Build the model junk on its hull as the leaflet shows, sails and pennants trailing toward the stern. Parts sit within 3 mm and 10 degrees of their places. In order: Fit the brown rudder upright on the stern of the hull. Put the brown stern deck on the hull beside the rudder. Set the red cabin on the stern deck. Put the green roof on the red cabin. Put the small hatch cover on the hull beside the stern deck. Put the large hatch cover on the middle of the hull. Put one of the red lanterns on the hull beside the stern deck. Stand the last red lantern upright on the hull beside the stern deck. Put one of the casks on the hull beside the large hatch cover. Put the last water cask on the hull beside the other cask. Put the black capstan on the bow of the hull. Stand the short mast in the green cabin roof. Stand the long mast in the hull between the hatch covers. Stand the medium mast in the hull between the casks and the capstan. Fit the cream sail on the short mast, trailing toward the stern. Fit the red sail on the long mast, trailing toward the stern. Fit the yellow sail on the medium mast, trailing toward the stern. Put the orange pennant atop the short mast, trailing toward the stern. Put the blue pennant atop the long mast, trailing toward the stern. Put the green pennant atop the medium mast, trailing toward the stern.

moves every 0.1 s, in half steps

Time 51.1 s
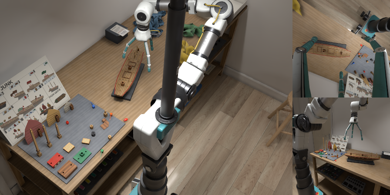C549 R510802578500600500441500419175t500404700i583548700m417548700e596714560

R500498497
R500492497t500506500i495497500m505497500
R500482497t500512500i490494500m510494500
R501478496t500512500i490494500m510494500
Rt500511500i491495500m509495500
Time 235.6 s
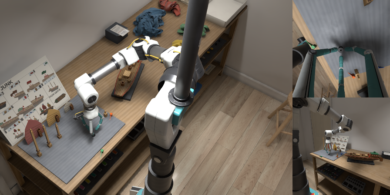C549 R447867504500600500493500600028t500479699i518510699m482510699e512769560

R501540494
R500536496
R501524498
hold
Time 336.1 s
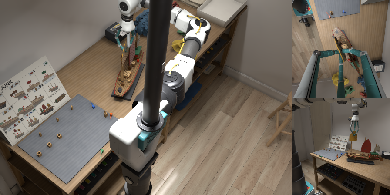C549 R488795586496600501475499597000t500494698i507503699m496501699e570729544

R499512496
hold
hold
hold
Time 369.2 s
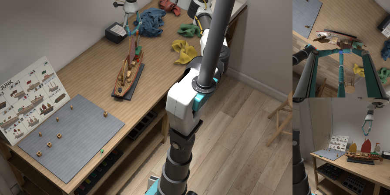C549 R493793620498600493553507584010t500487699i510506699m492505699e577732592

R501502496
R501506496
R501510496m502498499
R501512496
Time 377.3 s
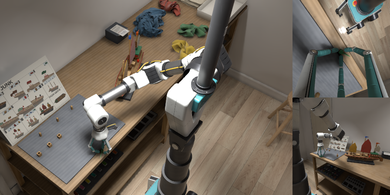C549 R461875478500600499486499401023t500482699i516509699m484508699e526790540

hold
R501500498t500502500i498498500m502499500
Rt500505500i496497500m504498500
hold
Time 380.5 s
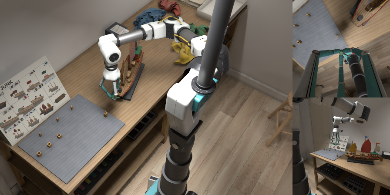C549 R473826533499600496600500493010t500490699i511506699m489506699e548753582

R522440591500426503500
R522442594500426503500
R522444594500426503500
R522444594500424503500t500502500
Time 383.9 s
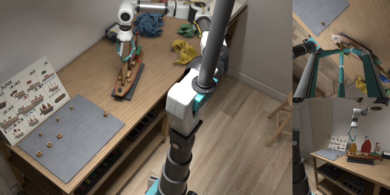C549 R485810583495600494526507596011t500490699i511506699m489507699e577738592

R501510496
Ri492498497
Rm507498498
hold
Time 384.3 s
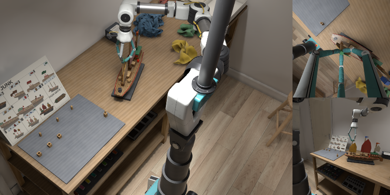C549 R485812583495600494526507596011t500490698i511506699m489507699e577739592

hold
Rt500501500i496499499m504499499
Rt500501500i500500501m501500500
Rt500499500i501501500m499501500
Rt500498500i501501500m499501500
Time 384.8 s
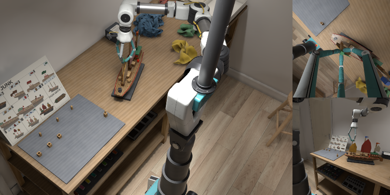C549 R485812583495600494526507596012t500490699i512507700m489507699e577739592

Rt500497500i501501499m498501500
Ri501501500
Rm499501500
Rt500497500i501501500
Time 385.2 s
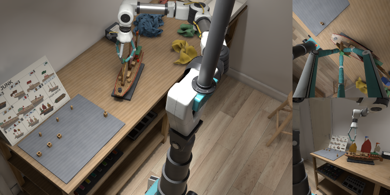C549 R485812583495600494526507596017t500487699i513508699m487508699e577739592

Rm499500500
Rt500497501
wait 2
R500474497
R502450494
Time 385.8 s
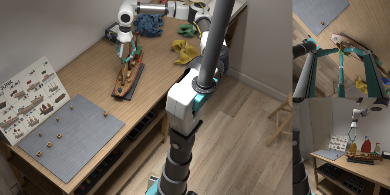C549 R485811583496600494526507596020t500483700i514508699m486508699e577739592

R517424483
R538414469
R561410452
R578414441t500497500i503502500m497502500
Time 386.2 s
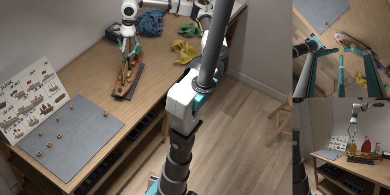C549 R490798579495600494526507596020t500483700i514508699m486508699e582734592

R589422432t500492500i508504500m492505500
R594432429t500487500i512507500m488507500
R596444427t500484500i514508500m486508500
R592458429t500489500
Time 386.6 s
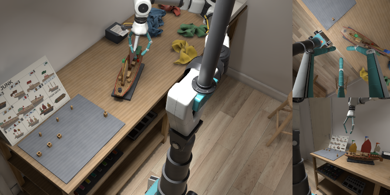C549 R505786568494600495526507596049t500469700i527515699m473515699e594730592

R570488444
R546512463e542496492
R521520479
hold
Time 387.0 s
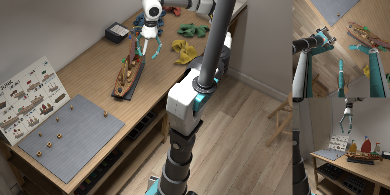C549 R515786561495600494526507596060t500464700i531518699m469518699e601729591

hold
hold
hold
hold
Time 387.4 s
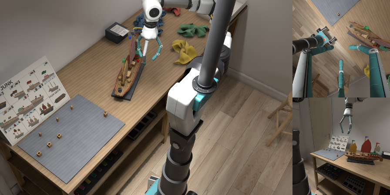C549 R515787561495600494526507596060t500464700i531518699m469518699e601729591

hold
hold
hold
hold
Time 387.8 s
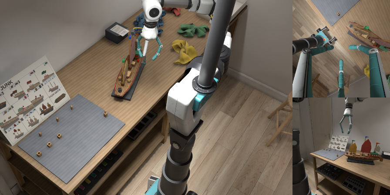C549 R515787561495600494526507596060t500464700i531518699m469518699e601729591

done
